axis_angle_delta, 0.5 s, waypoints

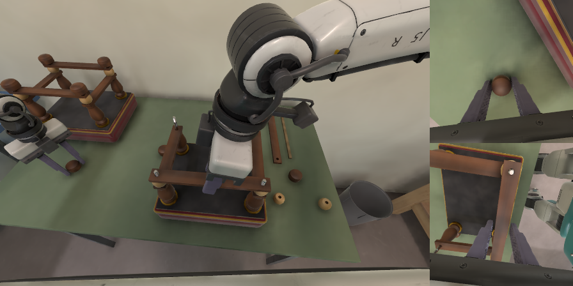R 311 2 212, 3 21 -98, -99 12 0, 37. L 468 474 16, 0 0 -100, 82 -57 0, 44. Base. Camera 145 -2 540, 62 -2 -79, -3 -100 0

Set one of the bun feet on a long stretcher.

right position: 0.0 -1.0 1.5; rotation: -0.21 -0.02 0.98 2.3; gripper: 5.2
left position: -0.2 -0.8 1.5; gripper: 3.1
base: 0.0 0.0 0.0
